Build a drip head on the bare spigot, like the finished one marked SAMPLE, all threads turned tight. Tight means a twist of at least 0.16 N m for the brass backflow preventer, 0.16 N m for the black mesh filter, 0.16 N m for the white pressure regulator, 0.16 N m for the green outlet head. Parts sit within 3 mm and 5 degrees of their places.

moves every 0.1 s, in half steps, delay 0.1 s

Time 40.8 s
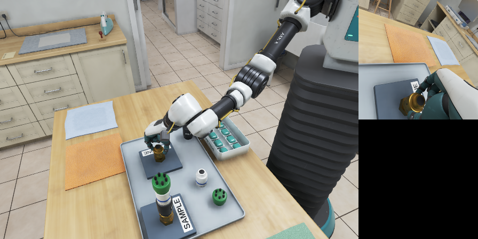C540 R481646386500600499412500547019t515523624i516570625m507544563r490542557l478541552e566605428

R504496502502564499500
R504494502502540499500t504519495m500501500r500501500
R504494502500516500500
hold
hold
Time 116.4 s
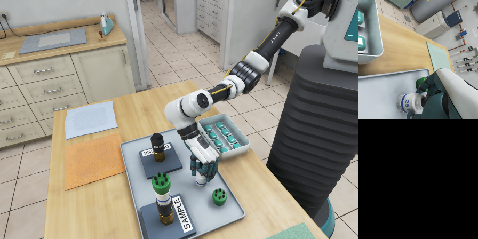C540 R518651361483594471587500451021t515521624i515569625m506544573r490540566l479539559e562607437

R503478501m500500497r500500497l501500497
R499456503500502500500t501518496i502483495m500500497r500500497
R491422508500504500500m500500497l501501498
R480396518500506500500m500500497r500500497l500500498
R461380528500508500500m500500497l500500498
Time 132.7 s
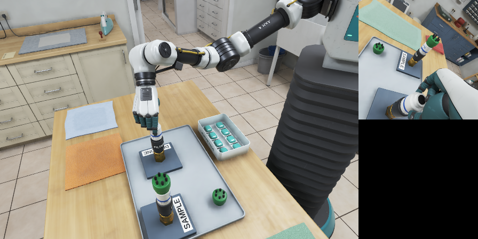C540 R481620386500600501498501400018t514524624i516569625m507544571r490540564l479539557e544589450

R506496501500602500500m500500497r500500497l501500498
R504496499500608500500m500500497r500500497l500500498
R502496499501614502500t504519495m500500497r500500497l500500498
R502496499501622502500
R503496501501626502500m500500497r500501497l500501498
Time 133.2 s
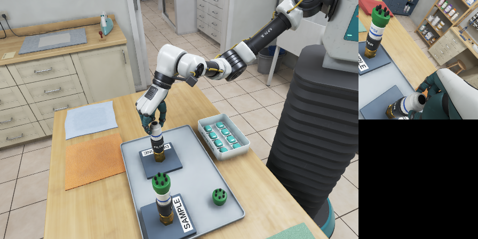C540 R481620386500600500421500439018t514524624i516570625m507544567r490540559l479540554e552602454

R503496501500630500500
R504496499502628499500
R504496499503622501500m500501498r500501499l500501498
R504496499503616501500
R504494499503604501500
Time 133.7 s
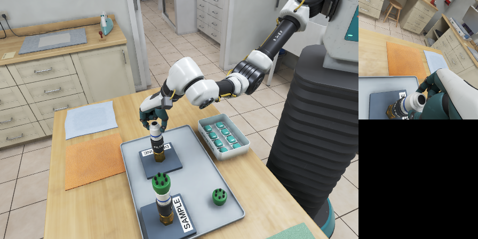C540 R481620386500600499412500547018t514524624i516569625m507545563r490541557l478542551e562599424

R506494501502586499500r499502499
R504494502502570499500
R503494501502562499500
R504494499502542499500
R506494501500518500500
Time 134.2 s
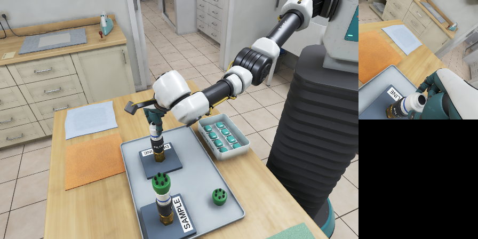C540 R481620386500600500451500587018t514524624i516569625m507545563r490543556l478542550e560583412

hold
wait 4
R504494502
hold
Rt505519495
hold
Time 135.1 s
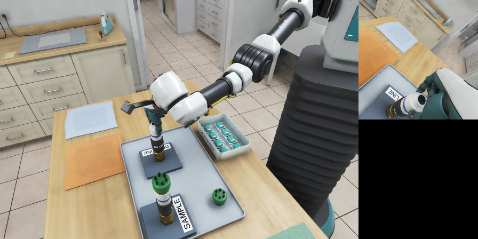C540 R481620386500600500454500589018t515524624i516569625m507545563r490543556l478542550e559579410

hold
R504494502500498500500t502511498i501490498
R503494501500494500500t499501500i500499500
R503494501500484500500t499498500i500502500
R503494501500468500500t499496500i500504500
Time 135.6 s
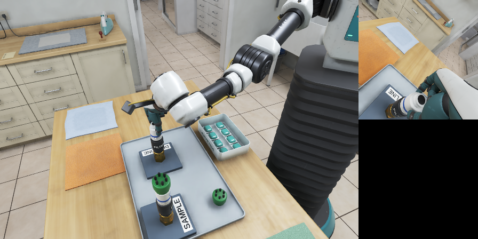C540 R481620386500600501451500587020t515523625i515571626m507545563r490543556l478542550e559580411

R504496502500448500500t499496500i500504500
R504496502500432500500t500497500
R504498502500420500500i500501500m500499504r500499504l500499503
R504496502500404500500m500498507
R504498502499388498500m500499509r500498507l501498506
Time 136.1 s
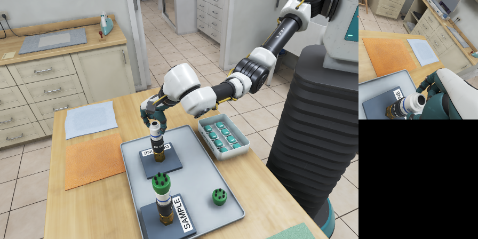C540 R481620386500600501414500552026t515519625i515575626m507544565r490542558l478541552e562595420

R503496501499378498500r500500504l500499503
R503496501500374500500m499501504r500501503l501498503
R503494501498372501500r500500502l501499503
R504496499497374499500m500500502r500500502
R504494499499380498500
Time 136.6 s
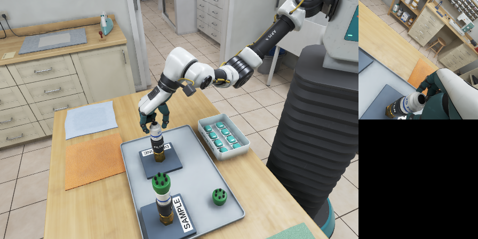C540 R481620386500600501418500443026t515518625i515575626m506544573r490541564l479539558e555604451

R503496498499388498500m500500501r500499501l500500501
R502494499499394498500r500499501
R502496499498398497500
R501494502498404497500r500499501
R503494501499410498500
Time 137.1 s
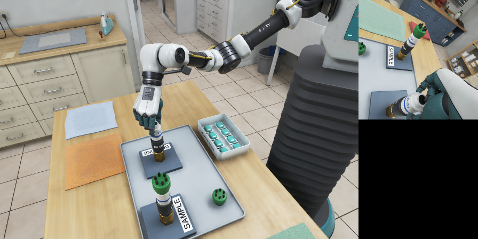C540 R482620386500600501485501401026t515518625i515575626m506544574r490541565l479539559e546594455

R504494499497426499500
R506494498498456501500
R506496501500484500500
hold
hold
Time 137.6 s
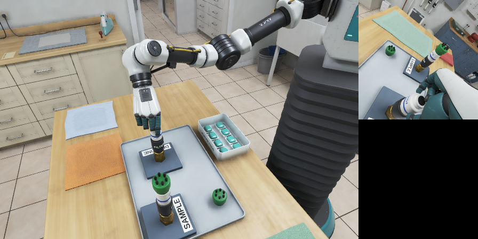C540 R482620386500600500527500404026t515518625i515575626m506544574r490540566l479539559e542583443

hold
hold
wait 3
Rt500506500i500494500
R504498502500502500500
R504498502500504500500t500506500i500494500
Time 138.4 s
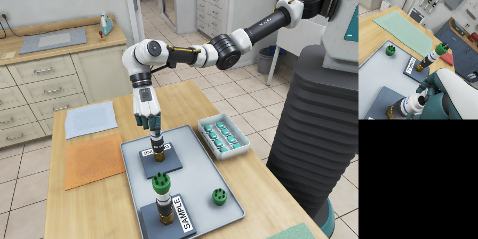C540 R482620386500600500526500404022t515521625i515572626m506544574r490540566l479539559e543584443

R503496501500506500500t500502499i500498499
R503496501498514501500t501508498i501491498m500500499r500500499
R503496501499528503500t501515496i501484496m500500497r500500497l501501498
R502496503501556502500t502520495i502480495
R502496503500582500500i502481495m500500497r500500497l501500497
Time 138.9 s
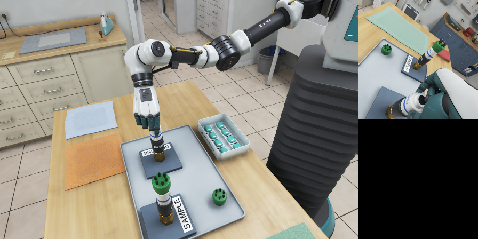C540 R481620386500600500516500401019t515523624i516570625m506544573r490540565l479539559e543587447

R502496503500596500500m500500497r500500497l500500498
R504496502500604500500m500500497l500500498
R503496501500608500500m500500497r500500497l500500498
R503496501501616502500
R503496501501620502500m500500497r500501497l501501498
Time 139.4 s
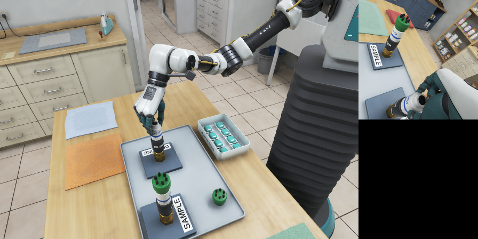C540 R482620386501600500442501419018t515523624i515570625m506544568r490540561l479539555e550600456

R501496502501626502500
R501496502501626502500m500500497r500501498l500501498
R504496502501628502500
R504496502503624501500
R504496502503618501500m500501498r500501499l500501499
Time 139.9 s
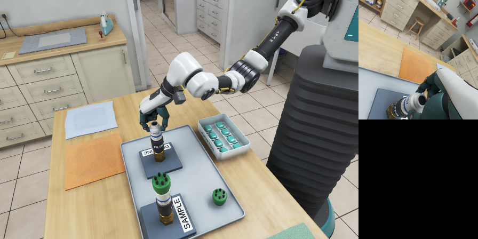C540 R481620386500600499400500509018t515523624i515569625m506544564r490541558l479541552e561604434

R504496502503602501500
R504496502501582502500
R504496502500570500500r499501499
R504494502500562500500
R504494502500542500500
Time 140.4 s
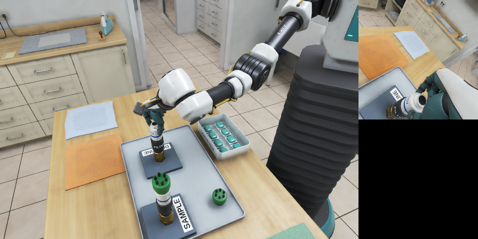C540 R481621386500600500443500582019t515523624i515569625m506545563r490542557l478542551e560582412

R506496501500518500500
hold
hold
R504494502500498500500t501515497i502485496
R504496502500494500500t500506499i500494499
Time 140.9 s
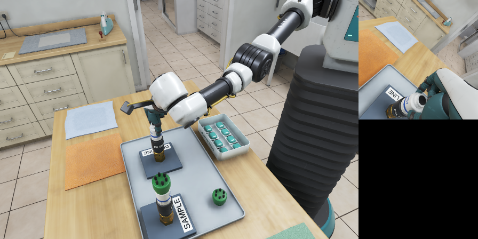C540 R481621386500600501454499589019t515523624i515569625m506545563r490542556l478542551e559578410

R504496502500482500500t500499500i500501500
R504496502500468500500t500497500i500503500
R504496502500448500500t500496500i501504500
R504496502500430500500i500503500
R504496502500418500500m500500502r500499501l500499501
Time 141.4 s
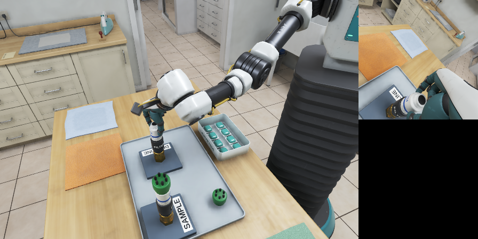C540 R481620386500600501432499574024t516520624i516573626m506545563r490542556l478542551e561587414

R504496502499404498500m500499506r501497503l500498504
R501496502499390498500m500498507r500499506l500499503
R501496502500376500500m500499507r500499505l501498503
R503496501498374501500m500500506l501499504
R504496499497374499500r500500502l501499504
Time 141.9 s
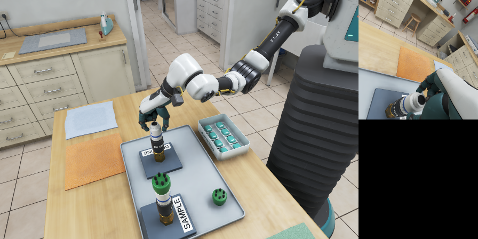C540 R481621386500600501401500483025t516519624i515575626m506543571r490540562l479539556e559605440

R504496499499374498500r500500502l500501503
R502494499499382498500r500500502l500500502
R502494499499388498500m500500501r500500502
R502494499497394499500r500500502
R503496501497398499500
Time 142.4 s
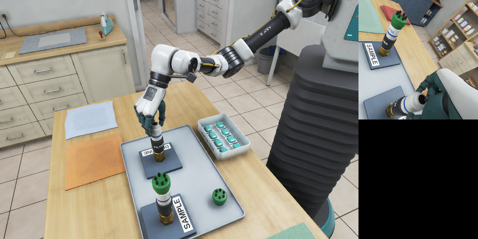C540 R481621386499600501461501408025t516519624i515575626m506543574r490540565l478539559e548597456

R501496502499406498500
R501494502499412498500
R503494498499426498500
R506494498499454498500
hold
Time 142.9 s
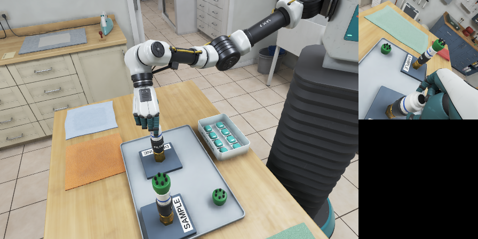C540 R481620385500600500526500403025t516519624i515575626m506543574r490540566l478539559e543583443

R505496504
hold
hold
hold
Rt500505500i500494500
